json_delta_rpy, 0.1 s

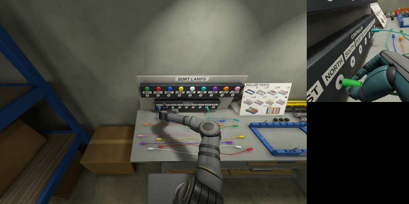R 662 -21 87, 81 -1 -59, -2 -100 0, 5, tips 13 26 104, 13 49 106, 5 38 52. Base. Head 0 42. Camera 24 159 741, 75 0 -66, 0 -100 0

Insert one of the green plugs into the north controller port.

{"arm": {"position": {"x": 0.3, "y": 0.6, "z": 0.2}, "rotation": {"roll": 0.0, "pitch": 0.0, "yaw": -0.3}, "grip": 0.00}}
